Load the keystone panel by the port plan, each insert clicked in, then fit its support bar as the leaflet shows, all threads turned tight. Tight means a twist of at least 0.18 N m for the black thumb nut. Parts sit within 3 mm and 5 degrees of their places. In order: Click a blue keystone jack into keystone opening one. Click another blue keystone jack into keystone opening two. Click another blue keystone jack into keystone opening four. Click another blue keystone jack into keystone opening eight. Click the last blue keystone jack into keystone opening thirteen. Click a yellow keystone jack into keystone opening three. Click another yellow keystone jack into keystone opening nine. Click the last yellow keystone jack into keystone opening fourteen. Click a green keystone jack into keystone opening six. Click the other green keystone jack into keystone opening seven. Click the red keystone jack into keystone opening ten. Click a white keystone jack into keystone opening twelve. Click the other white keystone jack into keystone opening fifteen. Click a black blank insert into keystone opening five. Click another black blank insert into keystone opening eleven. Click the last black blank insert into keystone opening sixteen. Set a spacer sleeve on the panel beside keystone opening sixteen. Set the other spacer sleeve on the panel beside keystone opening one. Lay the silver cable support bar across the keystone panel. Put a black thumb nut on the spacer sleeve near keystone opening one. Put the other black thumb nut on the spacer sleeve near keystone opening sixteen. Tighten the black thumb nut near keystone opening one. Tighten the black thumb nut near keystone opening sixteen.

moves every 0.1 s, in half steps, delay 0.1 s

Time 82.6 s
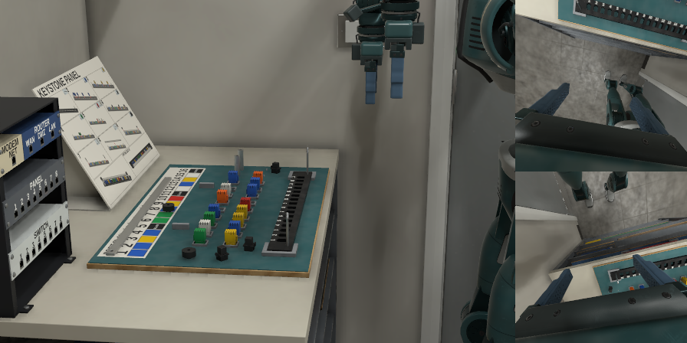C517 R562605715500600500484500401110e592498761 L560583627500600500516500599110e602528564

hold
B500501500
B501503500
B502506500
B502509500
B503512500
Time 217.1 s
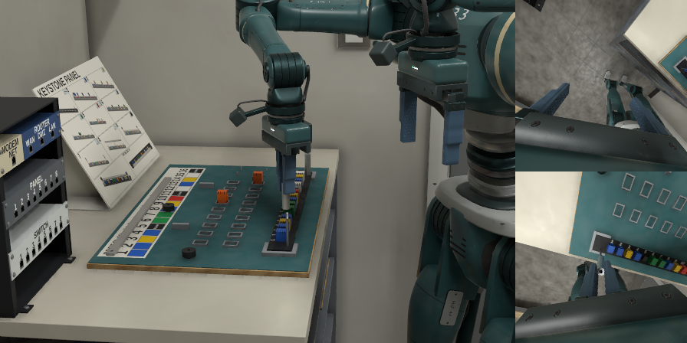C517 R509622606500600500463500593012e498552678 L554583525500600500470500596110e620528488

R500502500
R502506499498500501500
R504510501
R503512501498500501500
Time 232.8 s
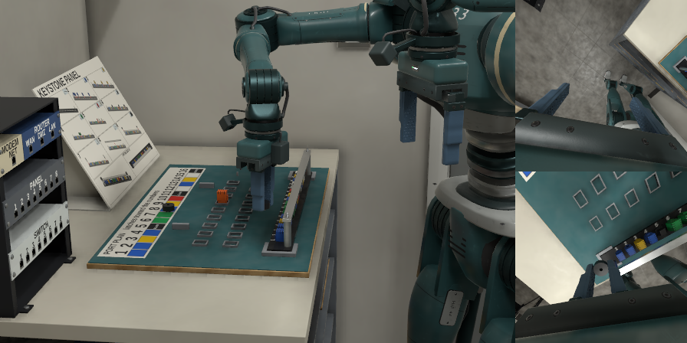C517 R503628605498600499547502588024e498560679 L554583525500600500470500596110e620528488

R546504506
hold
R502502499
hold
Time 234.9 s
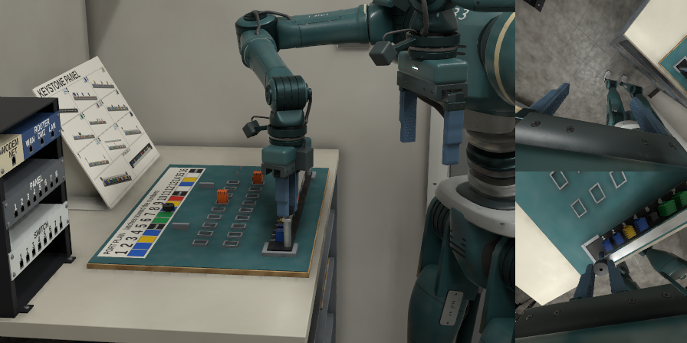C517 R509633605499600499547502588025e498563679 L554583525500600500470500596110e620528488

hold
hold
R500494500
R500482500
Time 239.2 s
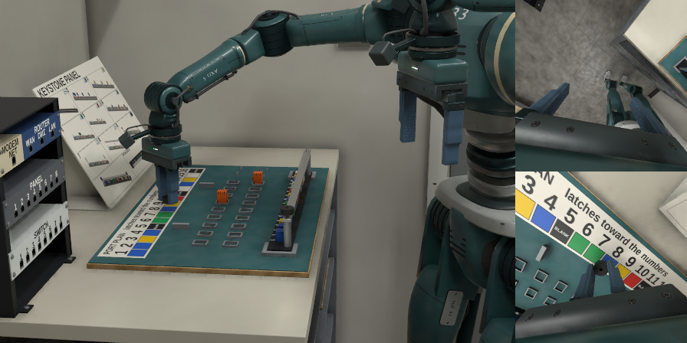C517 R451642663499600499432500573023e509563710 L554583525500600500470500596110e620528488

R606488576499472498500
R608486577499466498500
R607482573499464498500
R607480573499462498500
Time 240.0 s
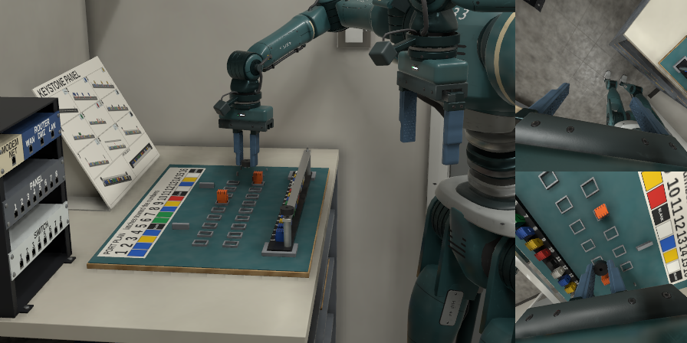C517 R496634695499600500405499532023e554556743 L554583525500600500470500596110e620528488

R605478574499462498500e650494522
R602480570499464498500
R588490560500470500500
R567498546500476500500
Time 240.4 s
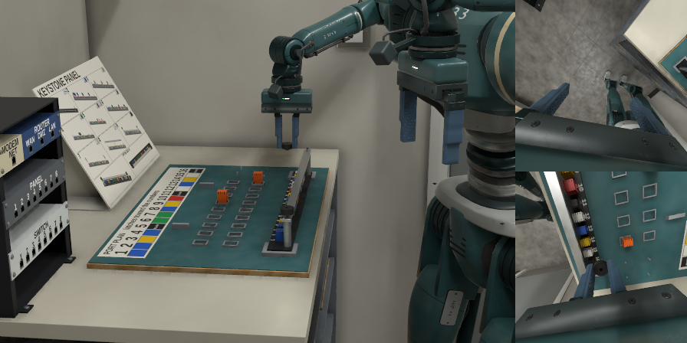C517 R518629710499600499400499505023e585554746 L554583525500600500470500596110e620528488

R536502526502486499500
hold
hold
hold
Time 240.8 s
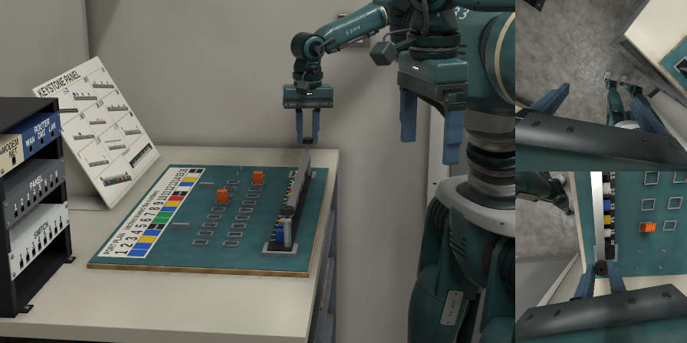C517 R525629715499600500400499496023e590552744 L554583525500600500470500596110e620528488

R501504502499500498500
R501508502
R501512502e498506501
R500514500e494508500
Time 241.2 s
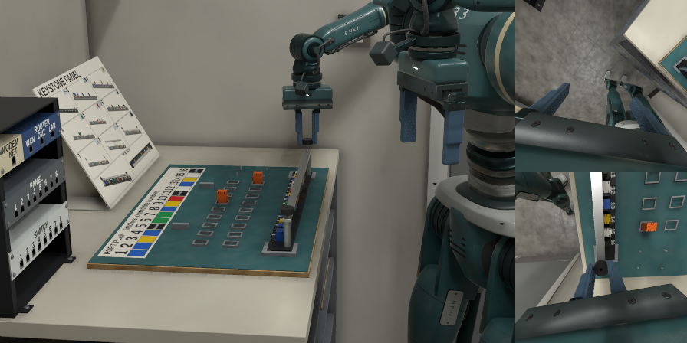C517 R525630715500600500400500496023e590552745 L554583525500600500470500596110e620528488

R500512500
R500510500
hold
R500504500
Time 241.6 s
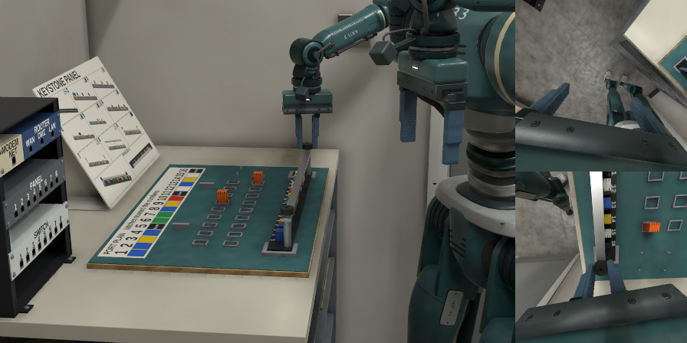C517 R525633715500600500400500496023e589553745 L554583525500600500470500596110e620528488

hold
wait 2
L497500499503496501500
L496502495505492503500
L496504493505486503500
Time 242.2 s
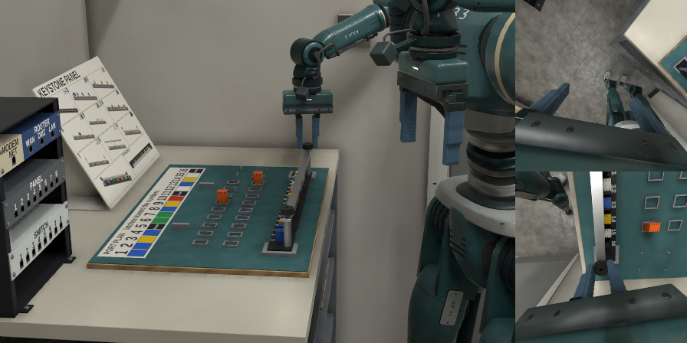C517 R525633715500600500400500496023e589553745 L554583525500600502468498595110e621530487

L494506489509480503500e513522496
L492510488514474504500e519532494
L488512487516470505500e520542491
L486516490518466505500e518552490
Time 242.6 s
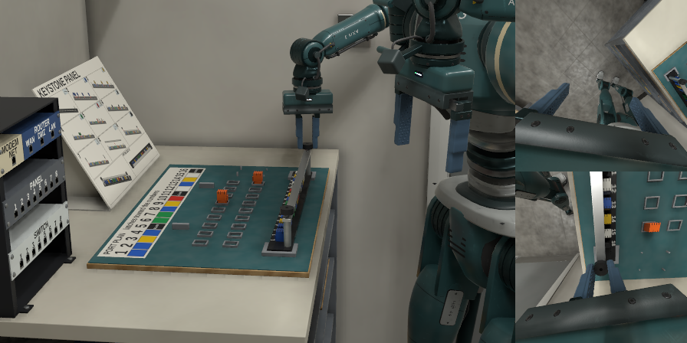C517 R525633715500600500400500496023e589553745 L553585522496599509453490588110e625536486

L482520491522464503500e513562489
L479526494527462504500e506574492
L473530502530462501500e502580493
L466534511531462499500e489584493
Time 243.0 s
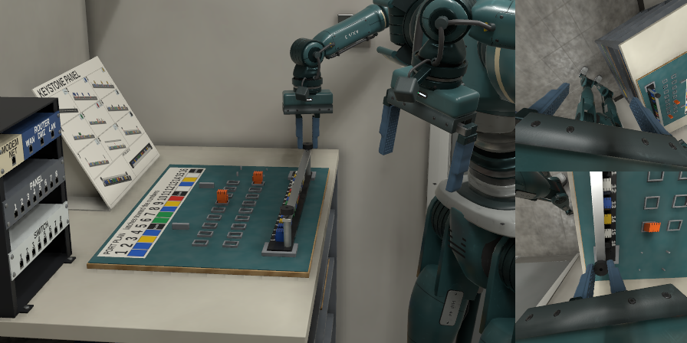C517 R525633715500600500400500496023e589553745 L549590520488596525432474568110e626552484

L460538519534464495500e476588497
L452536534536468493500e466590500
L448540548534470489500e451588505
L440536563533476485500e435580508
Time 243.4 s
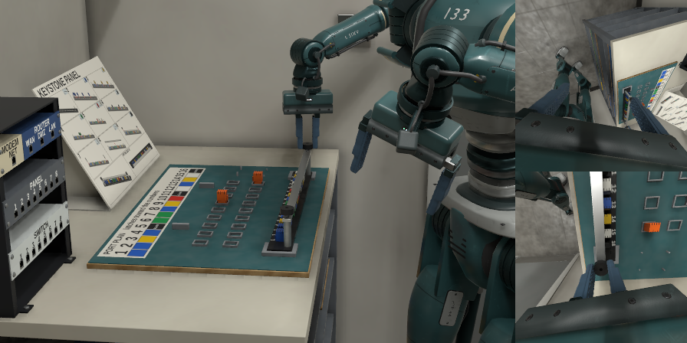C517 R525633715500600500400500496023e589553745 L541598525483588545416463539110e619571484

L436534577531482484500e419578515
L435528592527486481500e408566521
L437522606522490478500e397550526
L443516617514496477500e386534532
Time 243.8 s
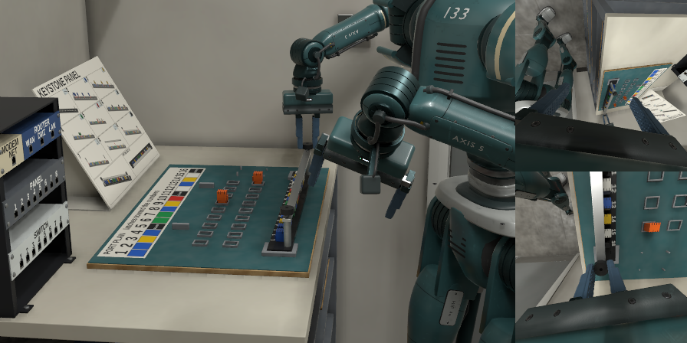C517 R525633715500600500400500496023e589553745 L527606543487578562407469519110e599586488

L449514623507500477500e382520538
L458512625499502477500e380504544
L466510624491504480500e382488550
L475510619484506482500e387474555
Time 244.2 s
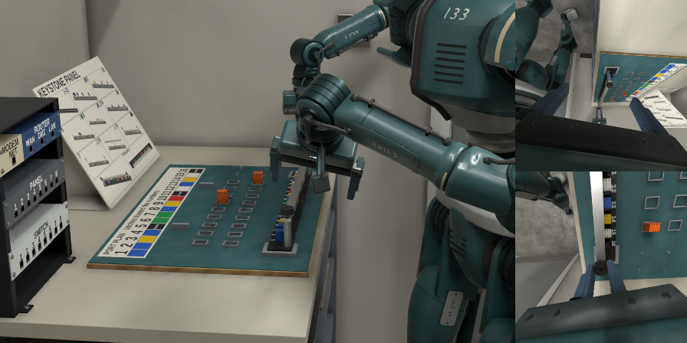C517 R525633715500600500400500496023e589553745 L516609570501577564403486518110e572587498

L485512610478504484500e395462559
L492516599473502488500e404454562
L496520585468502493500e415446563
L496522568466500498500e428444563
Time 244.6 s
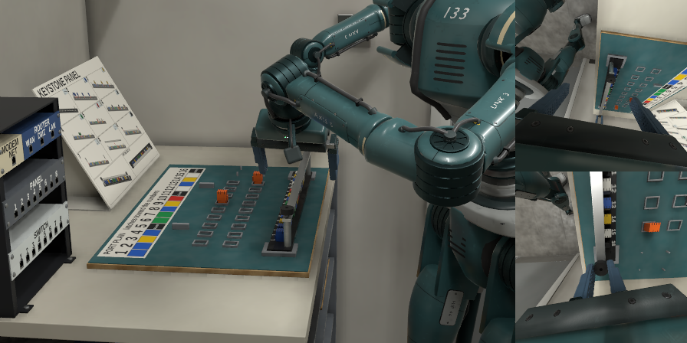C517 R525633715500600500400500496023e589553745 L513612593512586550403501523110e551577512

L496522554465498503500e440442561
L496524541466496505500e448436561
L493522530466496506500e457438558
L489520518469496508500e467446555
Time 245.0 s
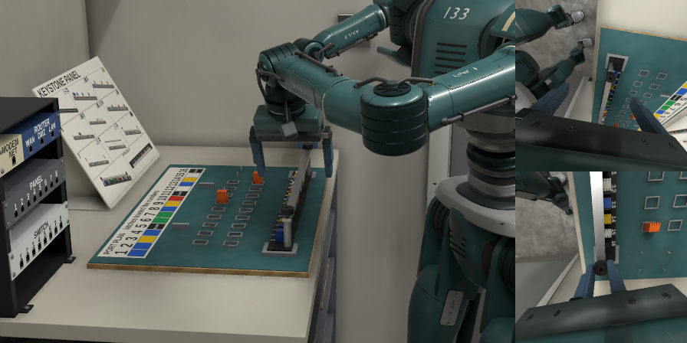C517 R525633715500600500400500496023e589553745 L512617604511596526402505521110e539564525

L489518512473496508500e477454545
L489514506476494510500e483460539
L490512501480496510500e488468533
L489508499484496509500e491476526
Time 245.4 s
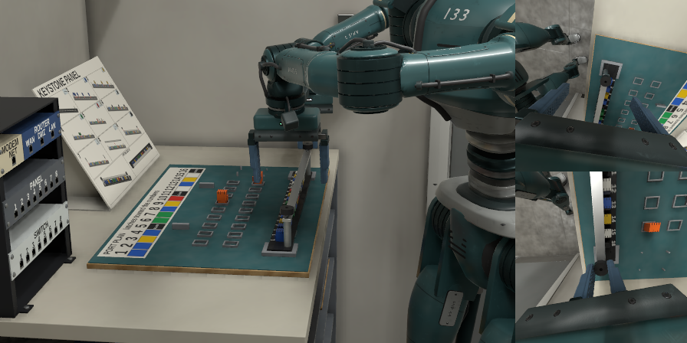C517 R525633715500600500400500496023e589553745 L510620606504600507401503517110e534555534

L494506500489498506500e494480521
L496502499
L498500501498500501500
hold
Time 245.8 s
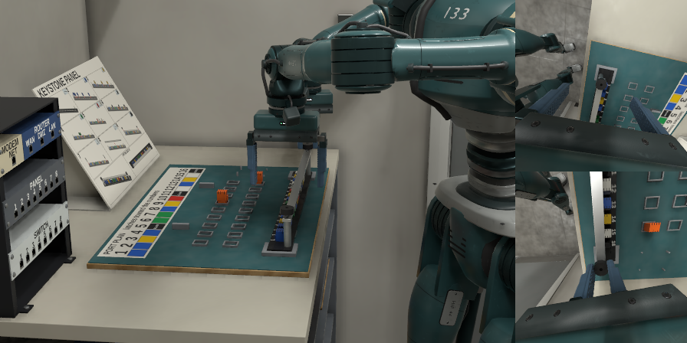C517 R525633715500600500400500496023e589553745 L509622606500600500401500515110e534552537

hold
hold
L499518498500492500460
L499534496502482499460
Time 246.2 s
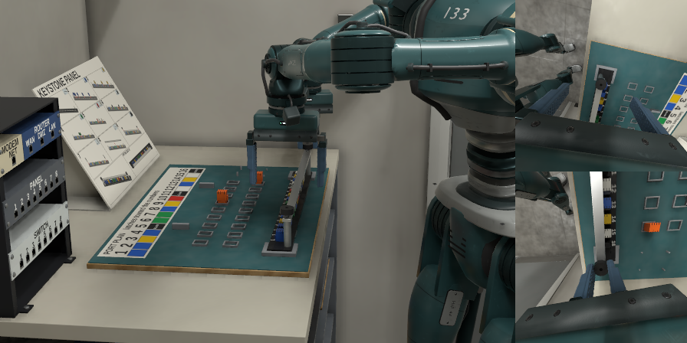C517 R525633715500600500400500496023e589553745 L509624606500600500401500511103e534553537

L499540496503478501460
L499536498503480501460
L500524500502488499460
L498508501500496500460
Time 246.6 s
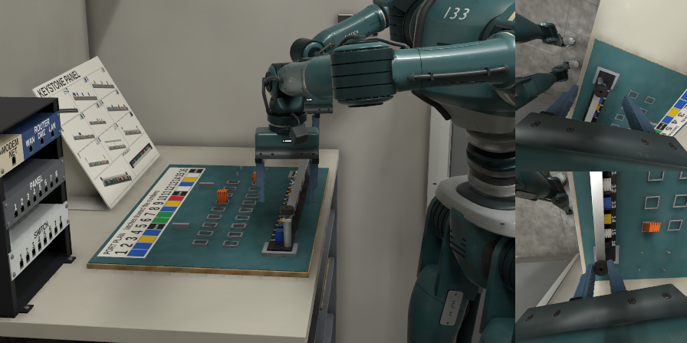C517 R525633715500600500400500496023e589553745 L509630605500600501400500499067e534558536

L498500501500500500464
hold
hold
hold
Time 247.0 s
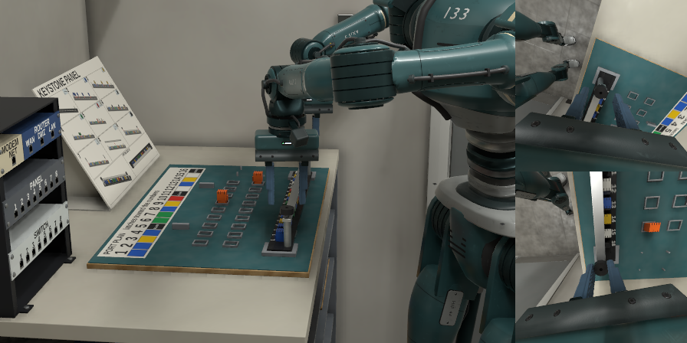C517 R525633715500600500400500496023e589553745 L509630605500600501400500499036e534558536

L500512500
L500524500
L500526500
L500520500
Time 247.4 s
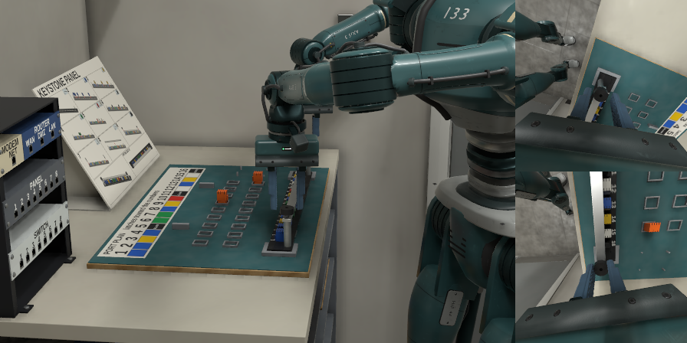C517 R525633715500600500400500496023e589553745 L509634605500600501400500499036e534560537

L500510500
L498504501
hold
hold
R500504500501532497500 L500500500500544500465
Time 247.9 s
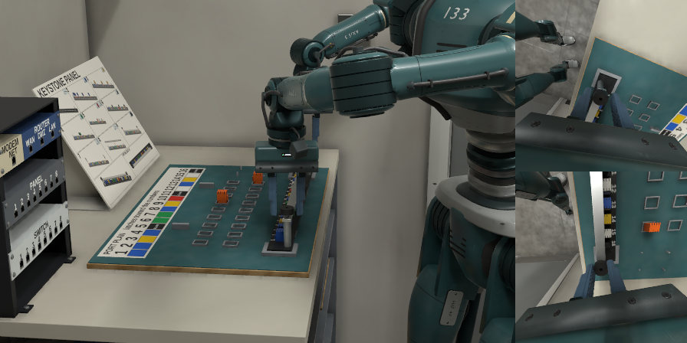C517 R525633715500600500400500496023e589553745 L509635605500600501400500499036e534561537

R500504500501564497500 L500500500500590500500e499492503
R500504500499576498500e500508500 L500500500499610498500
R500504500499578498500 L500500500499610498500
R500504500499578498500e500512500 L500500500500610500500
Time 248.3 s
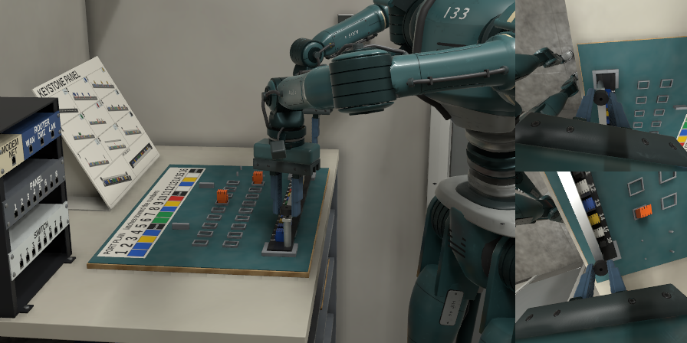C517 R525633715500600500408500539023e590554745 L509635605500600502419499559025e534560537

R500504500500578500500 L500500500500610500500
R500504500499578498500e500512500 L500500500498612501500e500492500
R500504500499578498500 L500500500498612501500
R498504501499578498500e500510500 L500500500498610501500
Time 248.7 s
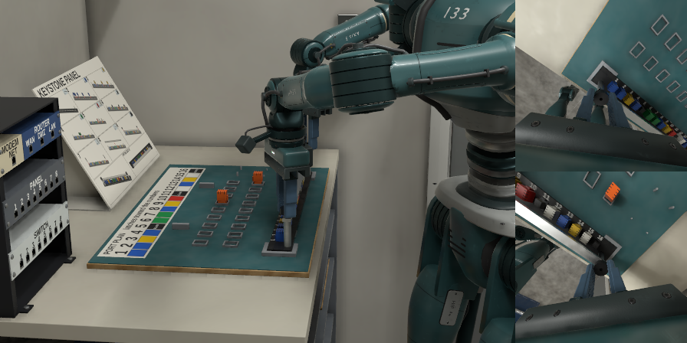C517 R525633715500600500444500583023e591556745 L509635605500600502489498599025e534559537

R498504501499578498500 L499500498498610501500
R498504501500578500500e502512499 L499500498498610501500e499492504
R500504500502578499500 L499500498498610501500
R500504500499578498500e499514498 L499500498498610501500
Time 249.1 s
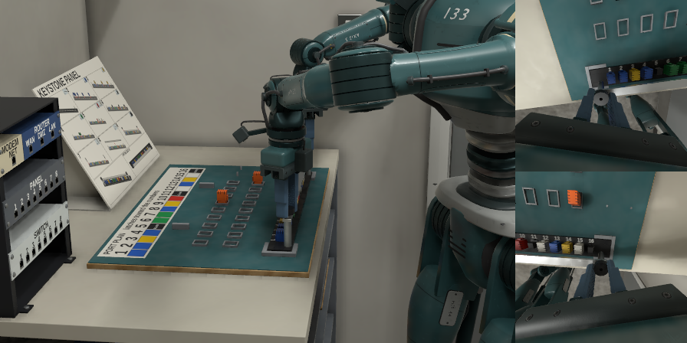C517 R525633715500600500498500600023e591558744 L509635605501600502565498576025e534558537

R498504501499578498500 L499500498498612501500
R498504501501578497500 L499500496498612501500e500492500
R498504501502578499500e500508500 L499500496498610501500
R500504500502578499500 L497500497499610503500
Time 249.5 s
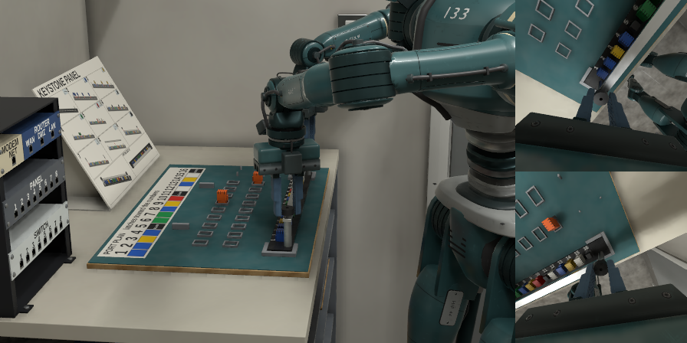C517 R525633715500600500553500585023e592560744 L509635605501600502600499503025e533558538

R500504500501578497500e502514499 L497500497499610503500
R498504501501578497500 L497500497499610503500
R500504500501578497500 L497500497501610502500
R500504500501578497500e502512499 L497500497501610502500e497492499
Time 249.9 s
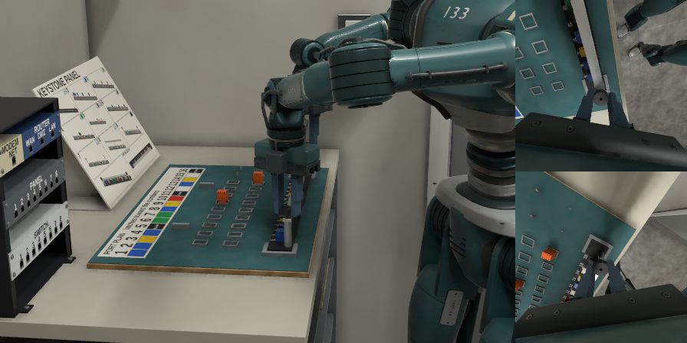C517 R525633715500600500590500543023e592562744 L509635605501600502570500429025e533558538

R500504500501578497500 L497500497501610502500
R500504500501578497500e502514499 L495500497501610502500
R500504500501578497500 L496500499501610502500
R500504500499578498500e501514497 L496500499501612502500
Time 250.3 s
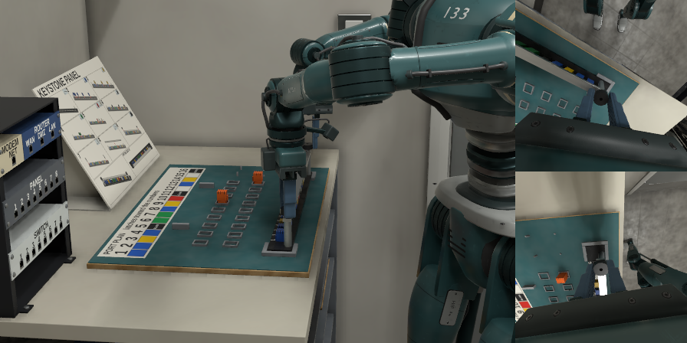C517 R525633715500600500599500487023e593565743 L509635605501600501496502400025e533557538

R500504500499578498500 L496500499501612502500
R500504500499578498500e499516496 L496500499501610502500e500492500
R500504500499574498500 L496500499500602500500
R500504500499546498500 L497500499500564500500
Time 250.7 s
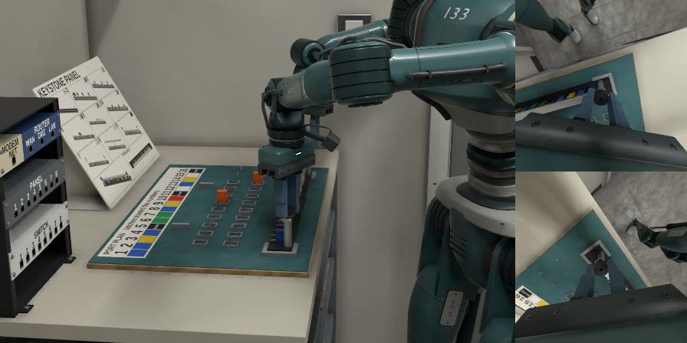C517 R525633715500600500576501435023e594568743 L509635605501600501424502435025e533556538

R500504500499518498500 L498500501501524502500
hold
hold
hold
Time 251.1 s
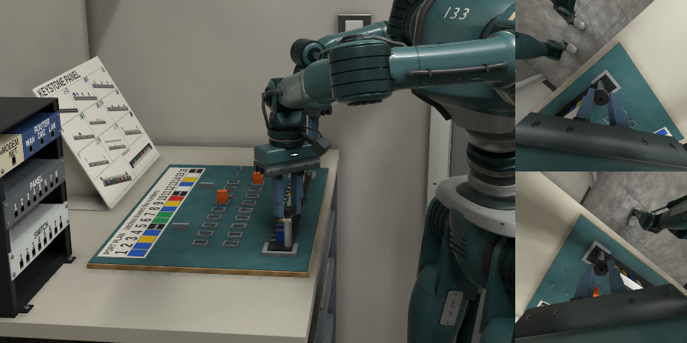C517 R525633715499600501566501425023e594568743 L509635605501600501413501451025e533557538

hold
R500500500500500500500
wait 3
R500502500499454498510 L498500501500454500510
R500504500499408498509e491484505 L498500501500408500507
R500502500500390500500 L498500501500390500500
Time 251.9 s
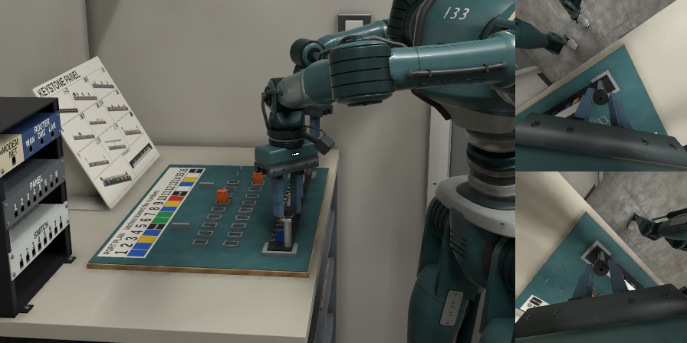C517 R525633715500600500587500451032e593566743 L509635605501600501434502425033e533557538

R500500500498390501500e497484503 L500500500500388500500e500498500
R500500500498390501500 L500500500501388502500
R500500500500390500500e495484504 L500500500501388502500
R500500500501390502500 L500500500500388500500
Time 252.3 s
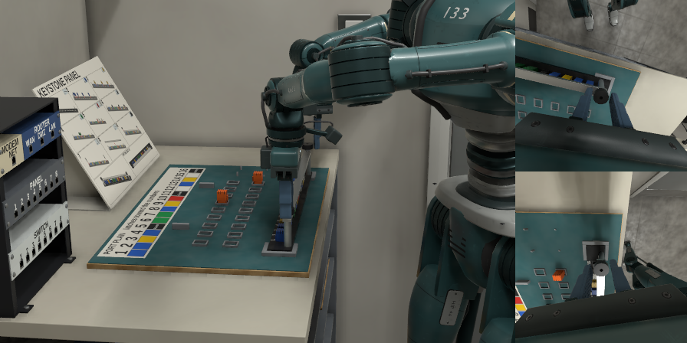C517 R525633715501600500595499530032e592562744 L509635605500600502511502401032e533557538

R500500500499390503500e498488501 L500500500500388500500e500500500
R500500500498388501500 L500500500500388500500
R500500500500388500500e499490503 L502500499500390500500
R500500500500390500500 L500500500500390500500
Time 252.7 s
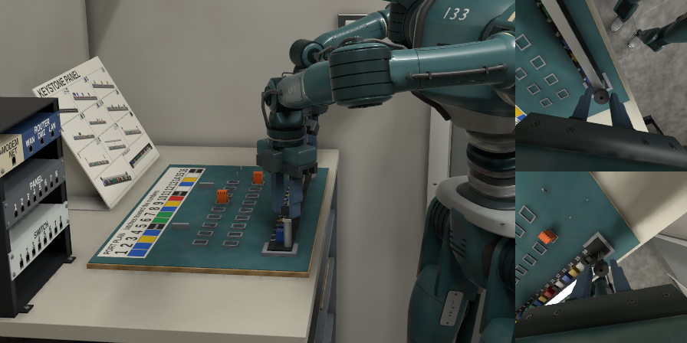C517 R525633715500600500542500591032e591559744 L509635605500600501581501441032e533558538

R500500500498390501500e496488501 L500500500500388500500e500500500
R500500500498390501500 L500500500502388499500
R501500502499390503500e497492499 L500500500500388500500
R500500500501390502500 L500500500500388500500
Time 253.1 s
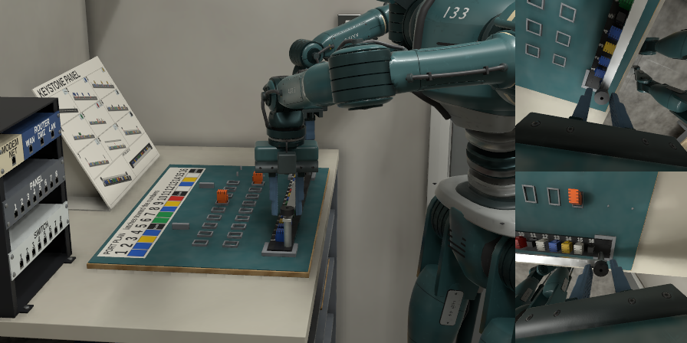C517 R525633715500600500462500592032e590556745 L509635605501600501598499521032e534559537

R500500500500390500500e496490501 L500500500500390500500e500500500
R500500500500390500500 L500500500500390500500
R500500500498390501500e498490501 L500500500500388500500
R500500500498388501500 L500500500500388500500
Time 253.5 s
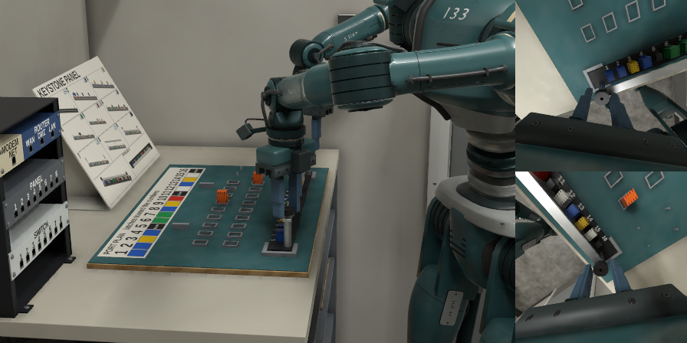C517 R525633715500600500406500535032e589554745 L509635605501600501551499586032e534559537

R501500502498390501500e496490501 L500500500500388500500e499502498
R500500500500390500500 L500500500500388500500
R500500500500390500500e496492501 L500500500500388500500
R500500500498390501500 L500500500501388502500
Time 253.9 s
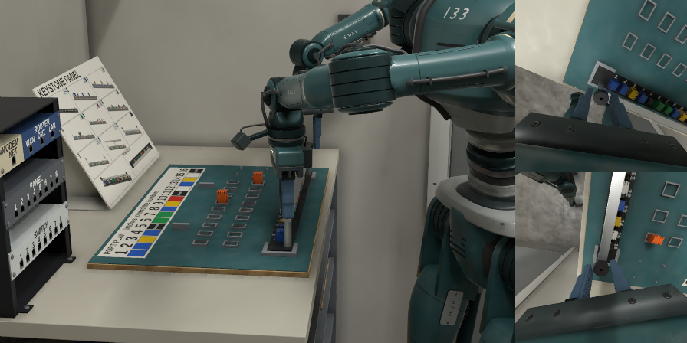C517 R525633715500600500411501455032e588551745 L509635605501600501470499596032e534560537

R500500500498390501500e498492501 L500500500501390502500e501498496
R500500500500388500500 L500500500502390499500
R500500500500388500500e496492501 L500500500502388499500
R500500500498390501500 L500500500500388500500
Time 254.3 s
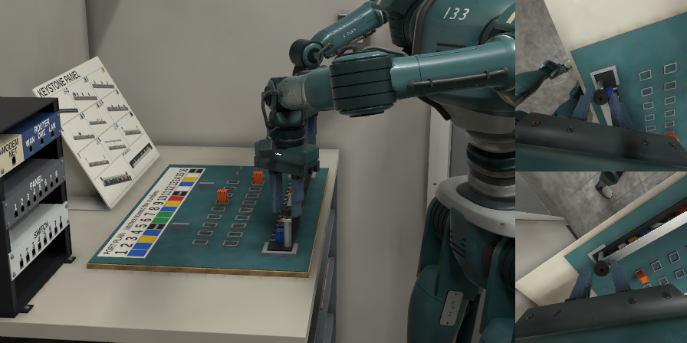C517 R525633715501600500473501404032e587549745 L509635605501600502409500542032e534561537

R500500500498398501500 L500500500500396500500
R500500500500436500500e498496501 L500500500500434500500
R500500500500476500500
hold
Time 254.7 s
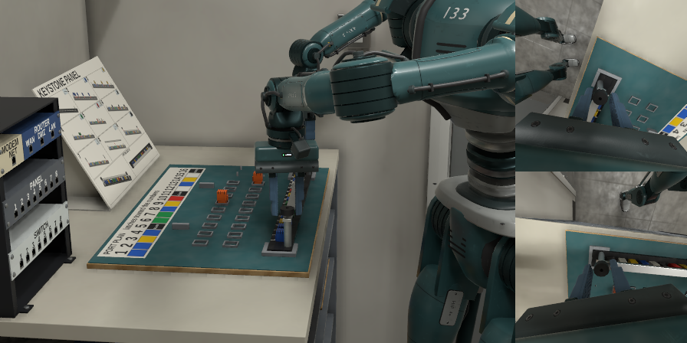C517 R525633715501600500522500402032e587548745 L509635605501600502400501494032e534562536

hold
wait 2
R500500500500546500468 L500500500500546500468e497490505
R500500500500592500500 L500500500500592500500
R500500500502610499500e504510501 L500500500500610500500
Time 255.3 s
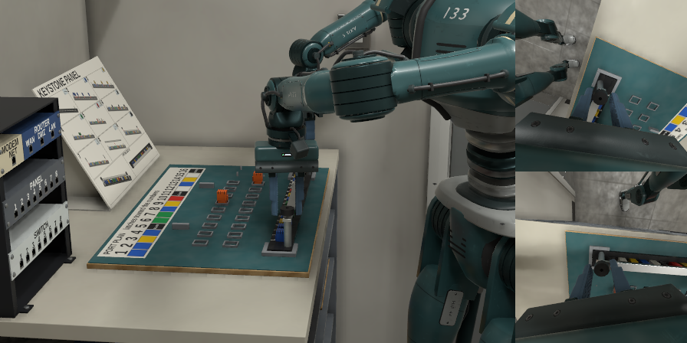C517 R525633715500600500499500400027e587549745 L509635605501600502401500517027e534561537

R498500501502610499500 L497502499500610500500
R499500503502610499500e502510499 L499502498498612501500
R501500502502610499500 L499502498498612501500e499492503
R501500502502610499500 L499502498498612501500
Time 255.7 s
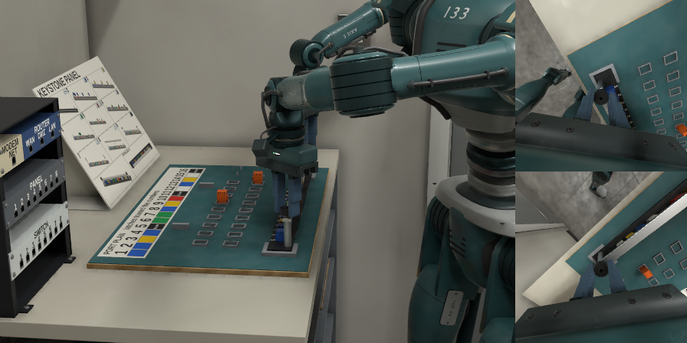C517 R525633715500600500420500440023e588551745 L509635605500600502455498589025e534560537

R499500503502610499500e504510501 L499500498498612501500
R499500503501610497500 L499500498498612501500
R501500502501612497500e504512501 L499500498498610501500
R501500502501612497500 L499502498498610501500
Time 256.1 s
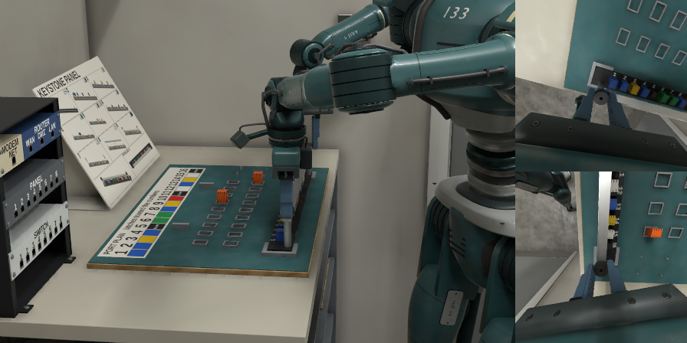C517 R525633715500600500400500508023e589553745 L509635605500600502526498597025e534560537

R501500502501610497500e506514498 L499502498498612501500e501492502
R501500502501610497500 L499502498498612501500
R501500502501610497500e504512499 L499502498498612501500
R501500502499610498500 L499500498498612501500e499492503
